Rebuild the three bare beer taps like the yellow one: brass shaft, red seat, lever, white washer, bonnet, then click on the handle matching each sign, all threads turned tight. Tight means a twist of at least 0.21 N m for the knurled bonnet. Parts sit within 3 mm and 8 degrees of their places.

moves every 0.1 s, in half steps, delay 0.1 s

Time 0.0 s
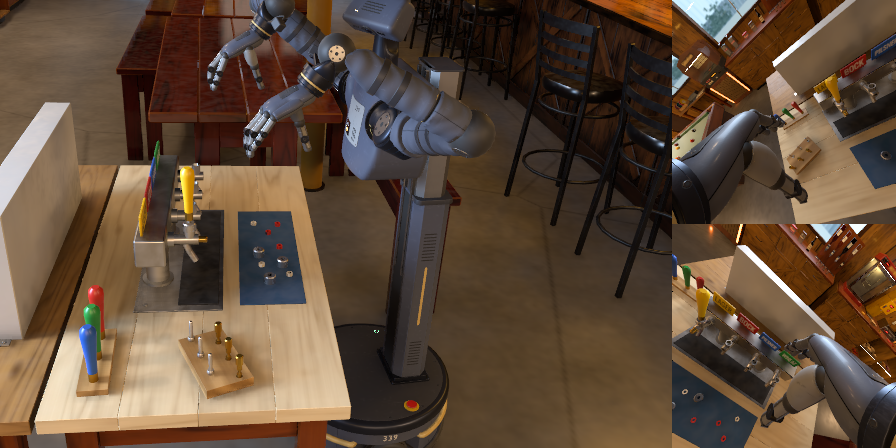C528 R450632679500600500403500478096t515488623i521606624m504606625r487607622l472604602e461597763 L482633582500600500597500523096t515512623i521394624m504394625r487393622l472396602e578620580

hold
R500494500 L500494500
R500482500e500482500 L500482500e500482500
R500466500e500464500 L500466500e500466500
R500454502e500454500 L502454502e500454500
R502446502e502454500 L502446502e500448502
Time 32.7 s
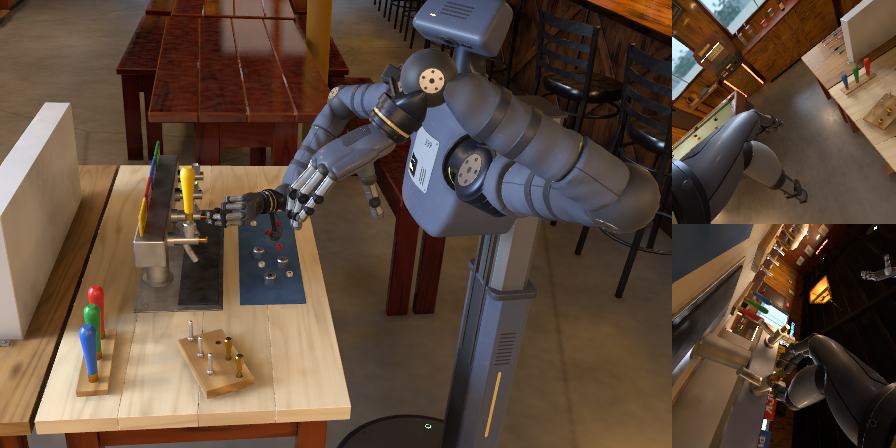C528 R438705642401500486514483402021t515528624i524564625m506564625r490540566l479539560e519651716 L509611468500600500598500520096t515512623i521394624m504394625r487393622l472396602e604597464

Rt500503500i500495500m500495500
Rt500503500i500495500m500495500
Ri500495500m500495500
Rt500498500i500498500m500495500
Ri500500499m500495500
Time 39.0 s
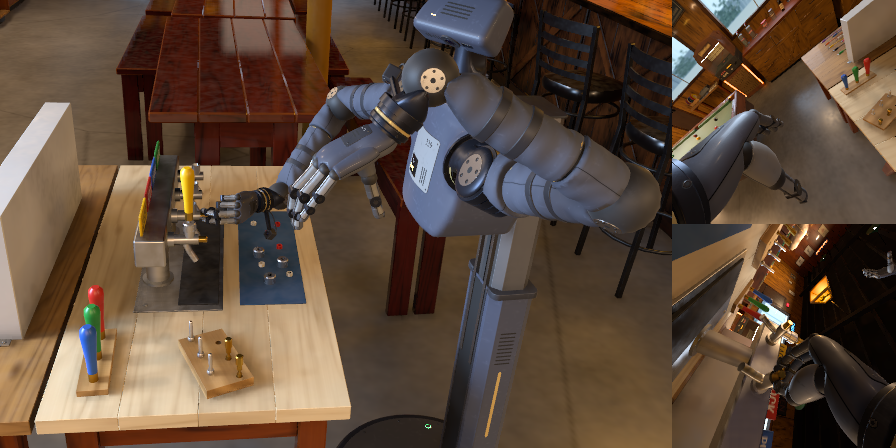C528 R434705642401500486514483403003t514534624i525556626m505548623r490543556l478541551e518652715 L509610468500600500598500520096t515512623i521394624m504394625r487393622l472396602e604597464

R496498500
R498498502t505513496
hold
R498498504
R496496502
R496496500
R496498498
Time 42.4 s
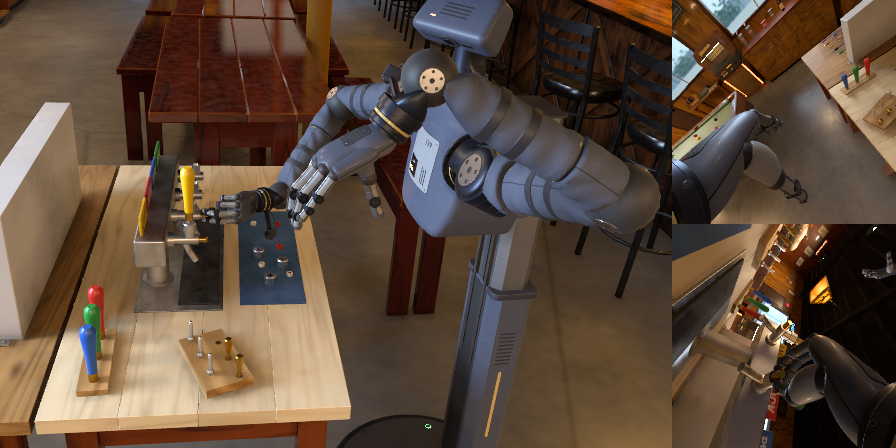C528 R434705642401500485514483403004t516533624i525557626m505548623r490543556l478541551e518652715 L509611468500600500598500520096t515512623i521394624m504394625r487393622l472396602e604597464

Rt500498500i500502500m500502500
Rt500497500i500503500m500504501
Rt500496500i500504500m500505501
Rt500490500i500511500m500516502r500498503l500500502
Ri499510500m500517502r500499503l500499503
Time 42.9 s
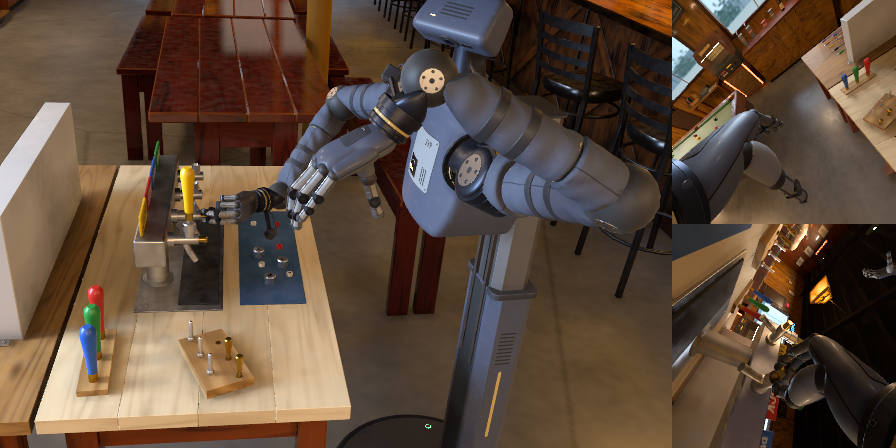C528 R434705642401500485514483403013t516529624i525561626m505553623r490543556l478541551e518652715 L509611468500600500598500520096t515512623i521394624m504394625r487393622l472396602e604597464

Rt500496500m501514501r500498506l501498506
Rm501508501r500499504l500499504
Rt500502500
Rm500501500r500500502l500500502
R502500500r500500502
R518498504r500500502
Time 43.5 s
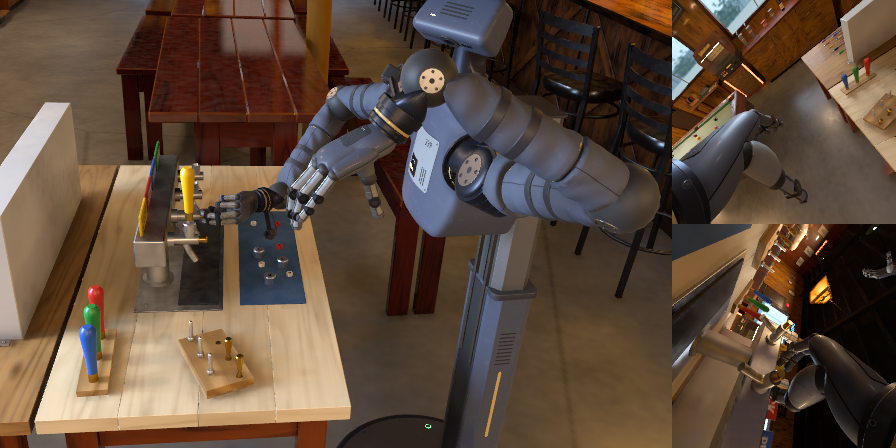C528 R434705642401500485514483403032t516523624i524570626m506570625r490541562l478540557e518652715 L509611468500600500598500520096t515512623i521394624m504394625r487393622l472396602e604597464

R536498505r500500502l501500502
R549500488499502492500
R551500465498506482500
R542500442494510473500r500499501
R531500427493512467500
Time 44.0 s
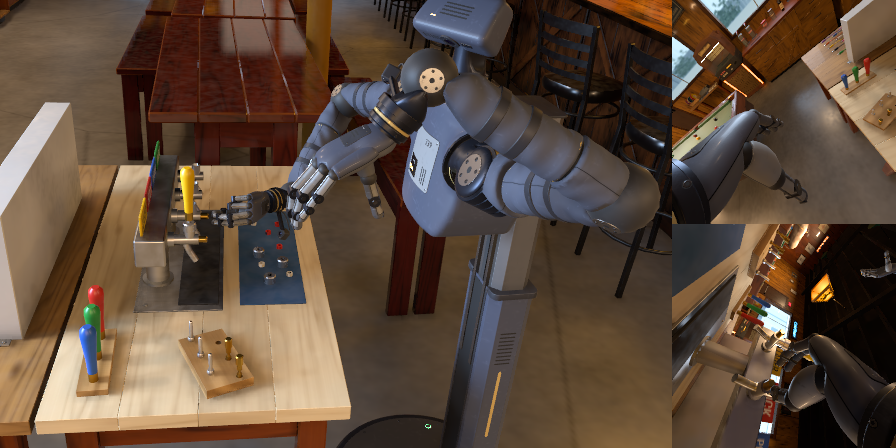C528 R443705640401506487511481402031t516524624i524570626m506570625r490541565l479539559e522650718 L509610468500600500598500520096t515512623i521394624m504394625r487393622l472396602e604597464

R524500418493512465500
R524500418493510463500
R523502420493510463500e463522468
R523500420493512463500e453520462
R521502422495512463500
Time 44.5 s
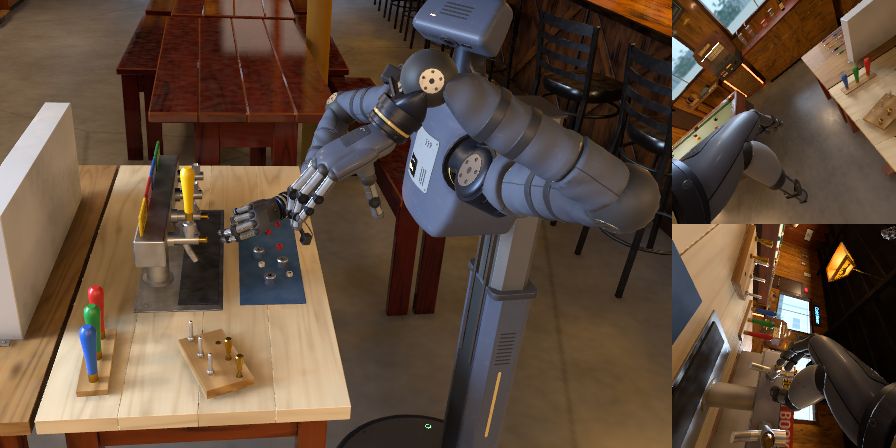C528 R451706619407536496494474404031t516524624i524570626m506570625r490540566l479540559e517656713 L509611468500600500598500520096t515512623i521394624m504394625r487393622l472396602e604597464

R519504421494512461500
R517504423494512461500
R515502425493512463500
R513504427493510463500e446510433
R513504427493510463500e446504429
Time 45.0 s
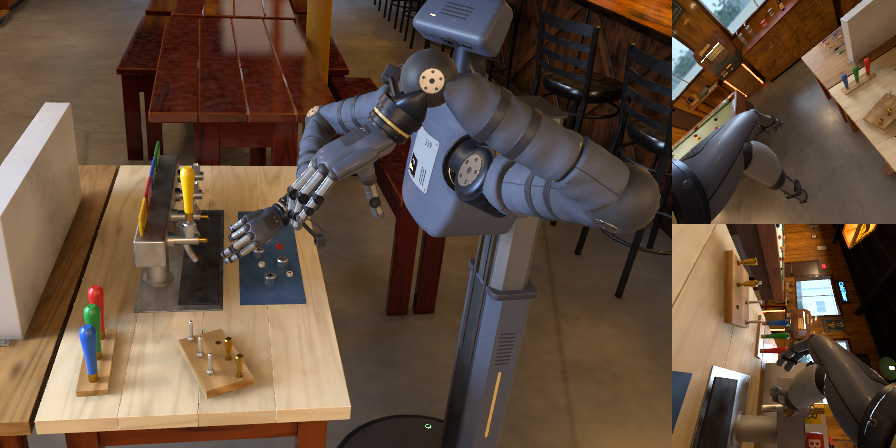C528 R456708599424565503474474407031t516524624i524570626m506570625r490540566l479540559e503662698 L509611468500600500598500520096t515512623i521394624m504394625r487393622l472396602e604597464

R511504421493512463500
R510504415493512463500
R506506412493512463500
R504506412493512463500
R500506414493512463500e470502413
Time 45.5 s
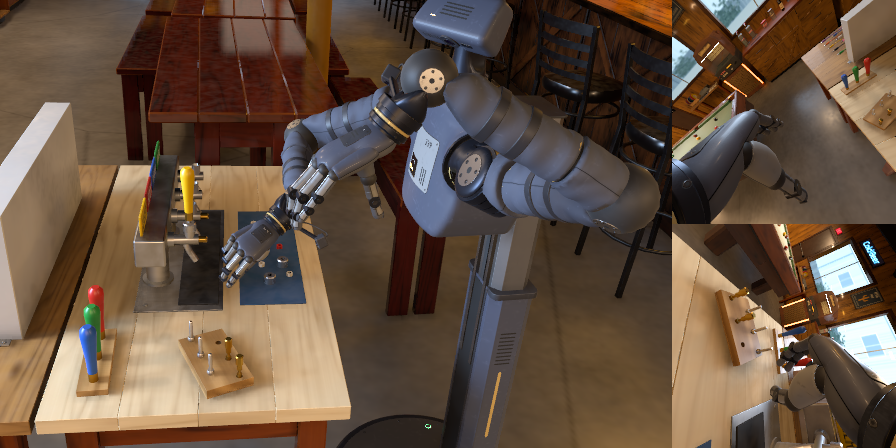C528 R460710577450587505457480412031t516524624i524570626m506570625r490540566l479540559e491665677 L509611468500600500598500520096t515512623i521394624m504394625r487393622l472396602e604597464

R498506417493512463500
R497506421493512463500
R497506423493510463500
R494506431493510465500
R495508441493512465500
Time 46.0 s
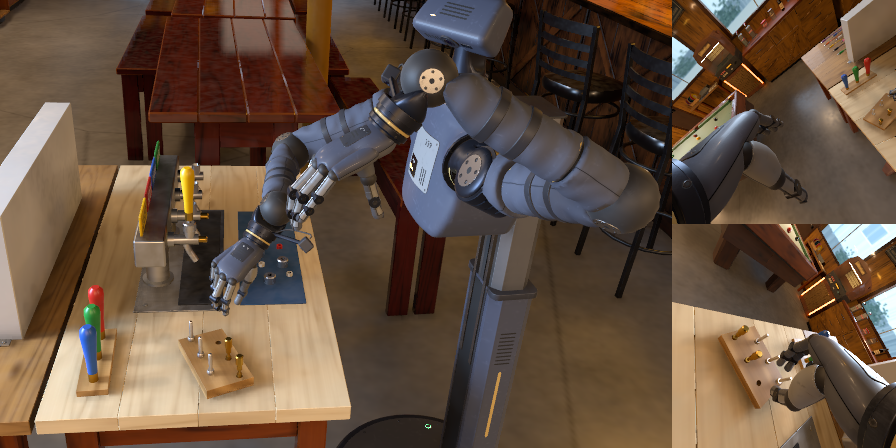C528 R461712555483598503443493418031t516524624i524570626m506570625r490540566l479540559e486666655 L509611468500600500598500520096t515512623i521394624m504394625r487393622l472396602e604597464

R496514453494508475500
R499522464
R500518480
R501508492
hold
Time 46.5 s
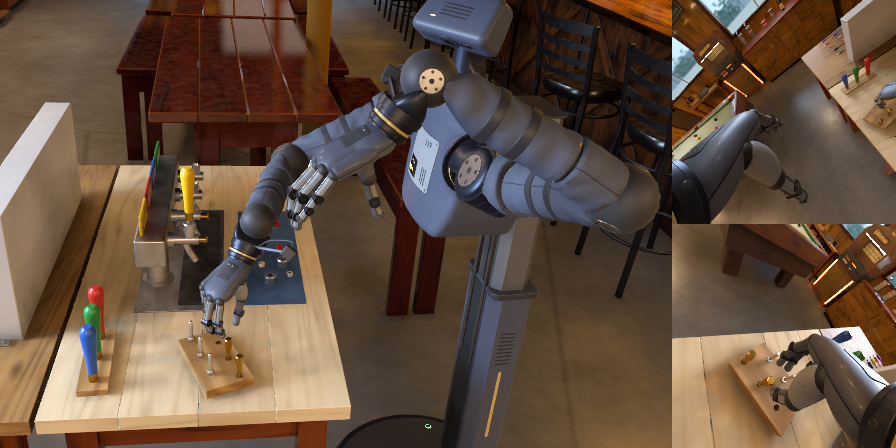C528 R461716543501600500438501421031t516524624i524570626m506570625r490540566l479540559e486667643 L509611468500600500598500520096t515512623i521394624m504394625r487393622l472396602e604597464

hold
hold
hold
hold
R502518502i500498499
R502536504t500505499i499496499m500498500r500500499e506510501
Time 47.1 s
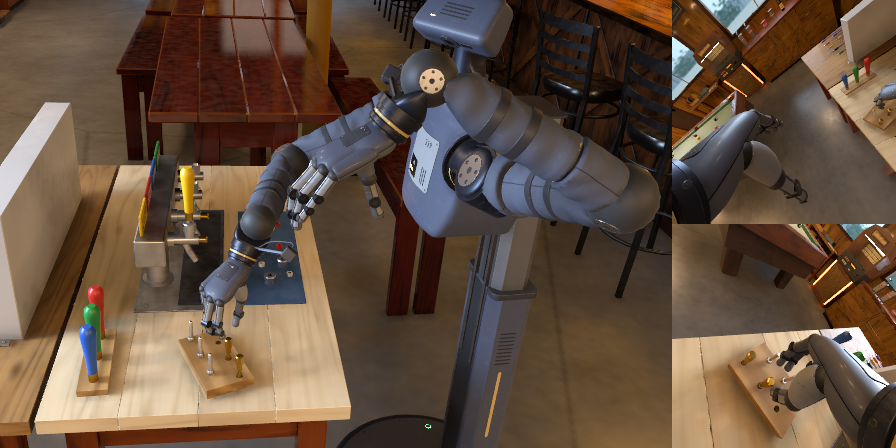C528 R460717543500600500438500421031t516524624i524570626m506570625r490540566l479540559e486667643 L509611468500600500598500520096t515512623i521394624m504394625r487393622l472396602e604597464

R500542502t499503500i500497500m500497500r500500501e506510499
R498534500t500503500i500499500m500499500r500501500
R500522500t500507499i500496499m500497499r500501498l500500498
R502508500t500501500i500499500m500499500r500500499l500499500
Rt500505499i499497500m500497500r500500499l500500499
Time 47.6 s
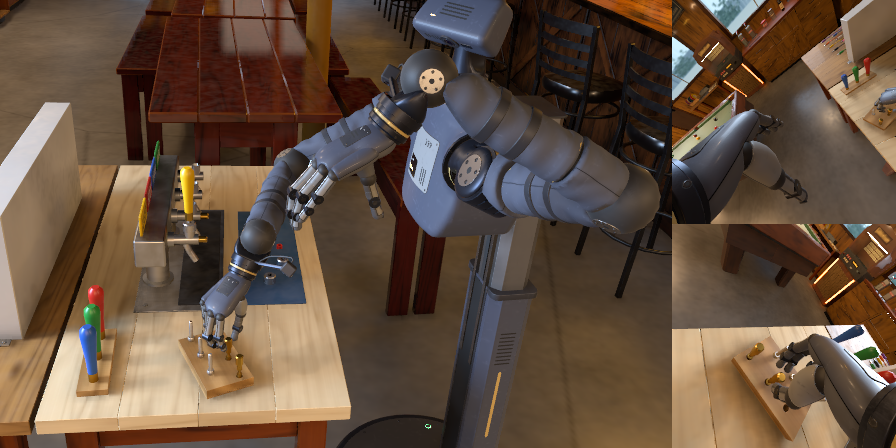C528 R461725544500600500438500421021t515530624i524565625m506567624r490541565l479540559e488670642 L509611468500600500598500520096t515512623i521394624m504394625r487393622l472396602e604597464

Rt500496501i500502501m500501501r500500502l500500501
Rt500501501i500497501m500497501r500500501
Rt500502501i501496500m500496500
Rt500504500i500494500m500495500
Rt500505500i500493500m500495500
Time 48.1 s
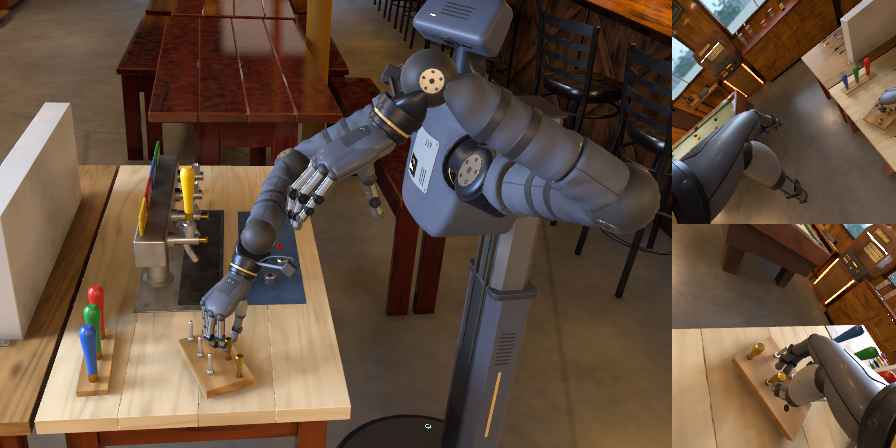C528 R461725544500600500438500421016t515531625i524562626m506563625r490541566l478539559e488670642 L509611468500600500598500520096t515512623i521394624m504394625r487393622l472396602e604597464

Rt500505500i500494500m500495500
Ri500493500m500495500
Rt500501499i500497499m500499499
Rt500507497i499496498m500498498
Rt501513496i498495498m500496498r500500497l501500498
